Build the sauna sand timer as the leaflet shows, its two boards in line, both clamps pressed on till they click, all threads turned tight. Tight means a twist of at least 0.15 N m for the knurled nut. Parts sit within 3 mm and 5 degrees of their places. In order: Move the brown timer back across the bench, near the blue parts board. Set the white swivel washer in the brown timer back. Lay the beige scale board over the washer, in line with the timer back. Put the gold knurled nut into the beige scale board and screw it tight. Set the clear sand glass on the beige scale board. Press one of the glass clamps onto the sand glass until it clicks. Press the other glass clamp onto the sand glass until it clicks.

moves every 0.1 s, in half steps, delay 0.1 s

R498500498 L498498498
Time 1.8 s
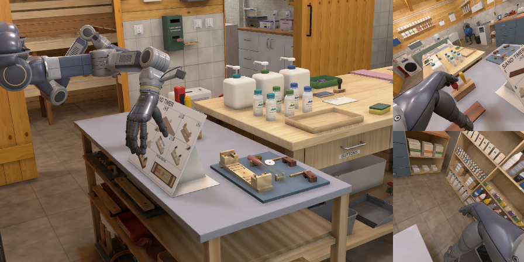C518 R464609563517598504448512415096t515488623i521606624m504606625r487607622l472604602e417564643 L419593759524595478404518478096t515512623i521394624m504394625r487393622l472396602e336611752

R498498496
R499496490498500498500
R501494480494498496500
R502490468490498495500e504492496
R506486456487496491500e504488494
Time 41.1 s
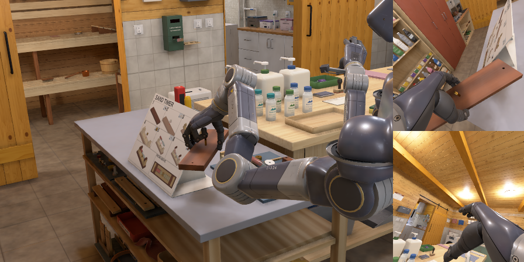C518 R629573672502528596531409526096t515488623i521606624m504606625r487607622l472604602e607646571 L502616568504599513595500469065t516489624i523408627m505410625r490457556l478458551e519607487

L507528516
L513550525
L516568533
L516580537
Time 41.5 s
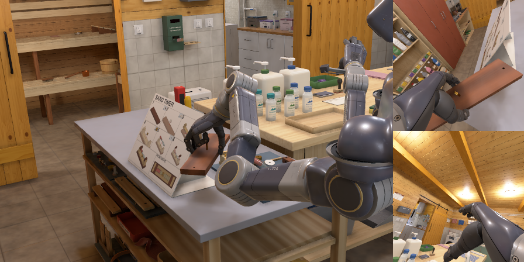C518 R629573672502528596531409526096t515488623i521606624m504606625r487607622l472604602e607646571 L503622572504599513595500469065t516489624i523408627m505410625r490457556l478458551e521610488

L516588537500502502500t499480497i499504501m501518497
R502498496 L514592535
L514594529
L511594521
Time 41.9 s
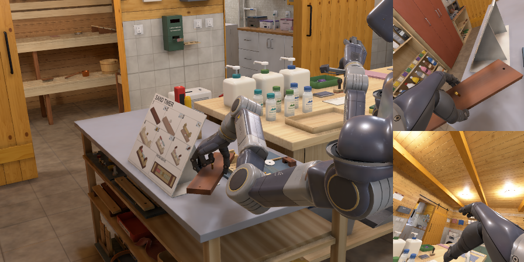C518 R629574672502528596531409526096t515488623i521606624m504606625r487607622l472604602e607646571 L507642581504599512595500468065t515489624i523408627m506410625r490457556l478458551e527616491

L507588516502502500500
L504570508
L504554502e508510500
L502540498
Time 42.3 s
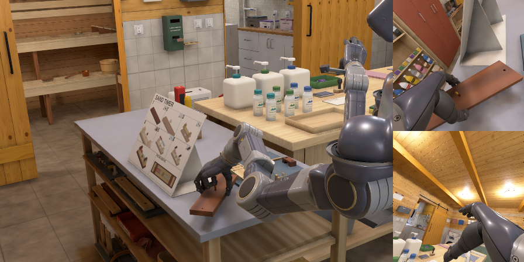C518 R629574672502528596531409526096t515488623i521606624m504606625r487607622l472604602e607646571 L508661586504599513594500467065t515489624i523409627m506410625r490457556l478458551e532621491

L500530496
L500522498
L500516498
L502512496
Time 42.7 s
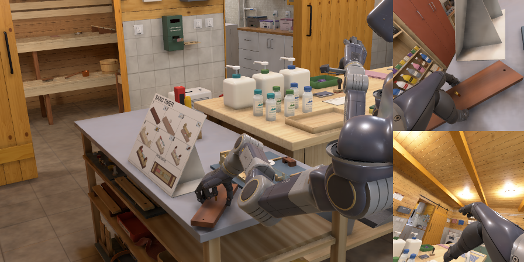C518 R629574672502528596531409526096t515488623i521606624m504606625r487607622l472604602e607646571 L508669586504599513594500467065t515489624i523409627m506410625r490457556l478458551e533623491

L502506496
L502502498
hold
hold
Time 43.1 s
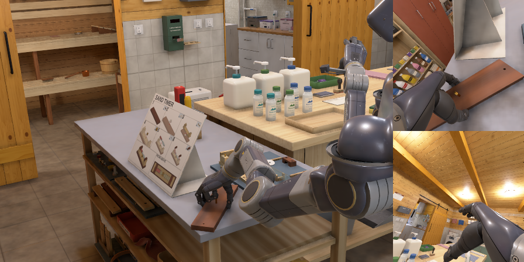C518 R629573672502528596531409526096t515488623i521606624m504606625r487607622l472604602e607646571 L508671586504599513594501467065t515489624i523409627m506410625r490457556l478458551e534624491

hold
L500502496t500489499i500502500m500509499
Lt500499500i500499500m500500501
Lt500501500i500498500m500498500
Lt500502500i500497500m500497500
Lt500503500i500496500m500496500
Lt500512500i500494499m500492500r500501502l500501501
Lt500514500i500493498m500490500r500500504l500501504
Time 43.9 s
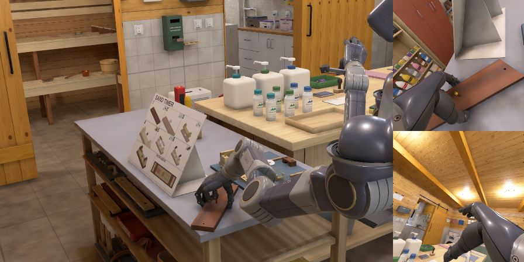C518 R629574672502528596531409526096t515488623i521606624m504606625r487607622l472604602e607646571 L509671586504599513594501467072t515493624i523404627m506408625r490457556l478458551e534624491

Lt500510500i501493498m500490500r500501504l500501503
Li501496499m500493500r500503504l501501505
Li501498499r500502504l501501504
Li500502500r500501505l500500503
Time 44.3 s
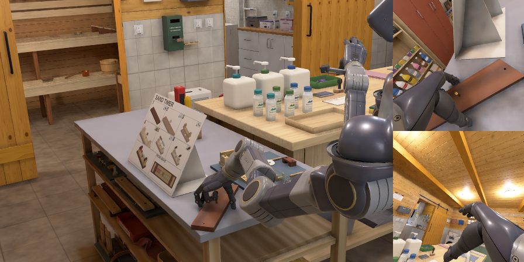C518 R629574672502528596531409526096t515488623i521606624m504606625r487607622l472604602e607646571 L508672586504599513594501467093t515505624i524398625m507398625r490459561l478460556e534624491

Li500504500m499499500l500500502
L500494496t500499500m499500500
L500486496r500500501
L502472498500500500500m500503500l501501501
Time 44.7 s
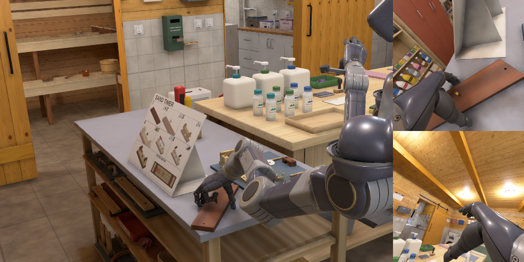C518 R629574672502528596531409526096t515488623i521606624m504606625r487607622l472604602e607646571 L508671586504599513594501467090t515505624i524402626m506397625r490460565l478460559e534624490

L502458498m501504500
L500456498
L500460498m500502500
L502472498
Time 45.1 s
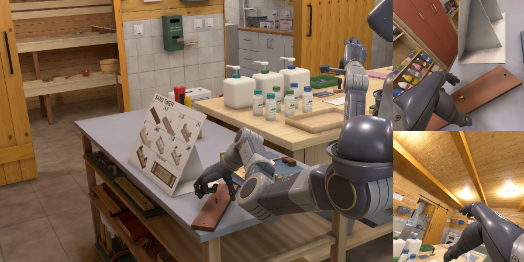C518 R629574672502528596531409526096t515488623i521606624m504606625r487607622l472604602e607646571 L508663586504599513594501467088t515504624i524402626m507401625r490460566l479461560e533622491

L502486496
hold
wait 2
Rm500499500
Ri498500500m500485500r500492501l500499501
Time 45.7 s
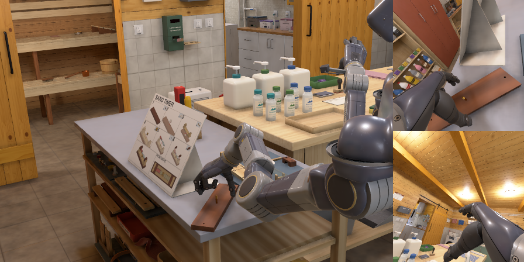C518 R629574672502528596531409526096t515488623i521606624m504606625r487607622l472604602e607646571 L508661586504599513594501467088t515504624i524402626m506401625r490460566l479461560e532621491

Ri496500500m500453485r500462496l502480507
Ri495500500m501445465r502437471l505448498 L500498498
Rm502458453r502446450l507437471
Ri498500500m502482464r502473451l505458452
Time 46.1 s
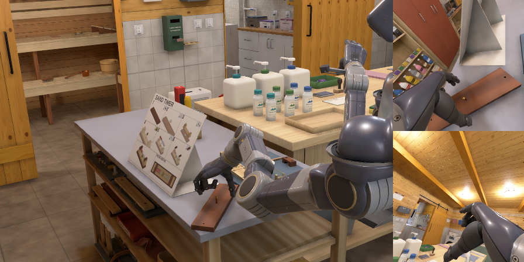C518 R629574672502528596531409526076t515488623i517605624m505554601r488553607l475566607e607646571 L508661586504599513594501467088t515504624i524402626m506401625r490460566l479461560e532621491

Rr501495472
Rm501498494l501500484
Rl501500498
Rm500500499r500500499l501500498 Lt500501500m500501500
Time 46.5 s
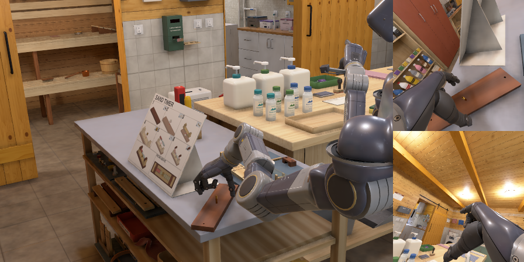C518 R629574672502528596531409526071t515488623i516605624m506543575r490540567l479538563e607646571 L508661586504599513594501467088t515504624i524402626m506401625r490460566l479461560e532621491

Lt500502500i498497500m499514498
Lt500505499i495495499m499537485
Rl500500499 Lt500506499i492494499m500549463
Lt500506499i493496499m501537456
Li496497499m501518470
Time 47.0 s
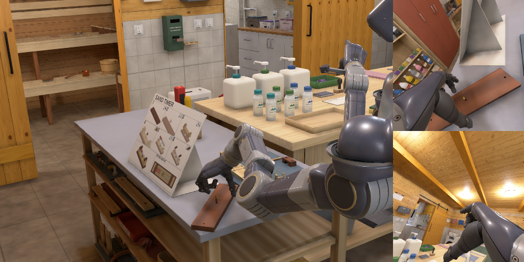C518 R629574672502528596531409526072t515488623i516605624m506544574r490540567l479539560e607646571 L508661586504599513594501467076t515509624i519397625m505439609r490460566l479461560e532621491

hold
Lm500502493
hold
R496502500498498498500t500508501i500492501 L500490494504500500500
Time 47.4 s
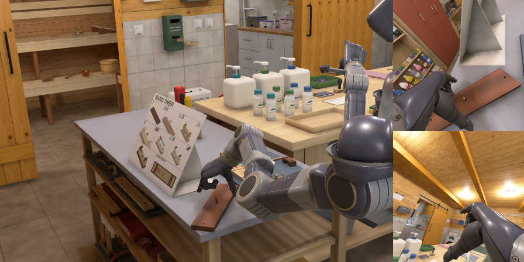C518 R629574672502528596531409526072t515488623i516605624m506544574r490540567l479539560e607646571 L508661586504599513594501467072t515512623i515394624m506456578r490460566l479461560e532621491

R488512507496494494500t500512501i500489501 L497476488510500497500
R477526513491488490500t500512501i500488501 L490466468516500493500
R463540518487482487500t500511498i499487492 L481464443524500491500e454550428
R453550521485478483500t500511491i500486486 L472470421531500488500e455566404
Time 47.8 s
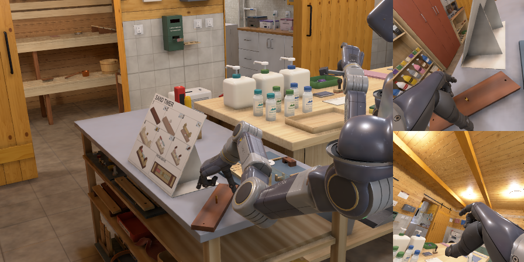C518 R626577674498531595526408531055t515499624i516594625m506544574r490540567l479539560e610647571 L508656583506598520595501467072t515512623i515394624m506457574r490460566l479461560e528624487

R447554521483476481500t501513483i501488483 L469482408533500486500
R447558519483476481500t500510485i500497493 L467492404535500486500
R447560515483476481500t499504492i500498496 L467502404535500488500
R447560511483476481500t499502499i500498499r500500499l500501499 L469510408535500488500
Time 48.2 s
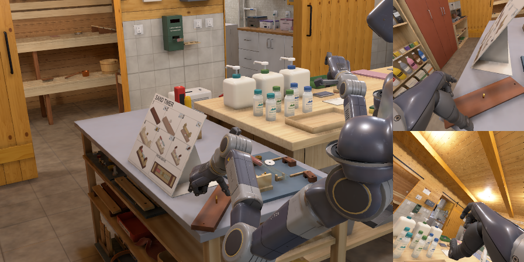C518 R614590679488544589507411545032t516514610i516579609m506544574r490540567l479539560e617649570 L501652565515589543595500468072t515512623i515394624m506457574r490460566l479461560e523641463

R446562509481474481500t500509500i502489496m500500498r500500498l500501498 L471518409533500488500e555564399
R446562505481474481500t500504499i500497500m500500499r500500499l500500499 L474526421529498488500
R446560501483476481500t501499498i500502500m500500501r500500501 L479532441526498491500
R446562499483476481500l500500501 L486534461520500493500
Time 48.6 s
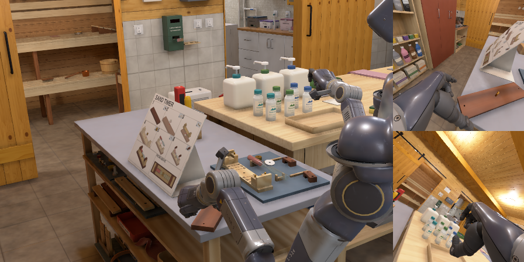C518 R601605681479558578484419556022t515521608i517572607m506544573r490540565l479539559e622649570 L495655547521574564595500468072t515512623i515394624m506457574r490460566l479461560e535656441

R446564497483476481500m500500501 L493532476516500495500
R448564493483476481500 L497528488510500495500
R447562489481476481500 L500522496
R447562485481476481500 L500514498500500500500
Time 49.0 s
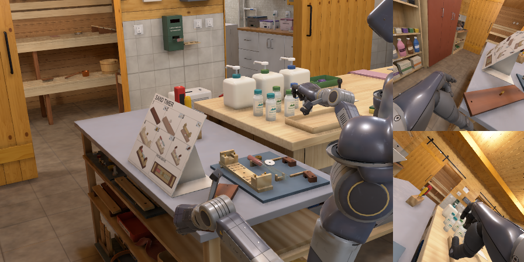C518 R589620680476571566462431561029t516516607i516577608m506544574r490540566l478539560e624648571 L493661542524564573595500468072t515512623i515394624m506457574r490460566l479461560e545660435

R449562483483474481500 L502506498
R451562481483474481500
R451564477481476481500
R451564475481476481500
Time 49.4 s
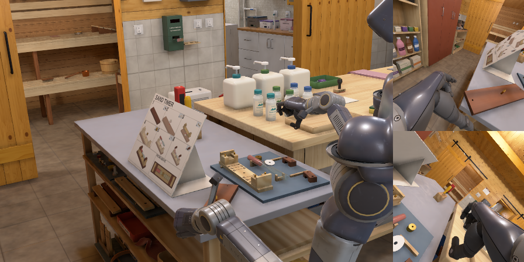C518 R577635676476583550441447560029t516516607i516577608m506544574r490540566l478539560e624646573 L493663542524564573595500468072t515512623i515394624m506457574r490460566l479461560e546660435

R452564473483476481500
R458564472483478481500
R462562472483478483500
R471554474485480485500
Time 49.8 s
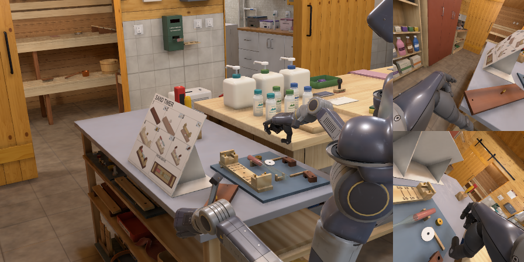C518 R567651670482592534424465554029t516516607i516577608m506544574r490540566l478539560e622644575 L493663542524564573595500468072t515512623i515394624m506457574r490460566l479461560e546660435

R479544479489484489500
R485534485491488490500
R491528490494492492500
R498522494496494496500
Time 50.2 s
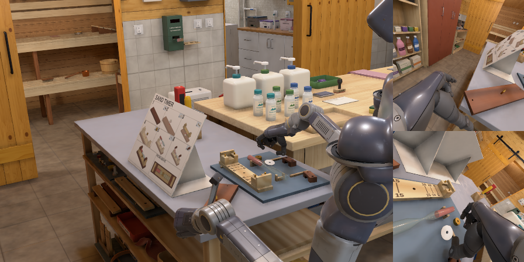C518 R562662666488597523414478547029t516516607i516577608m506544574r490540566l478539560e620643577 L493663542524564573595500468072t515512623i515394624m506457574r490460566l479461560e546660435

R500516496
R500510498
R500504498
hold
